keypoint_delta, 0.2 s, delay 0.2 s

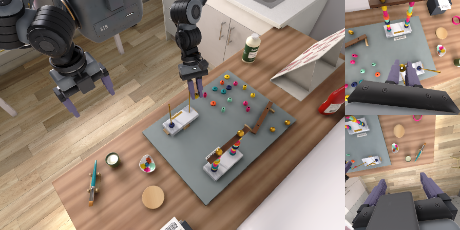R -234 462 350, 0 100 0, -77 0 -64, 94. L 51 682 524, 13 86 -49, -97 0 -26, 19. Base. Camera 894, -5 84 54, 100 6 0

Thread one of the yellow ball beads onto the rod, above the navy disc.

R500500500 L423476488494502503486502495 B500500500
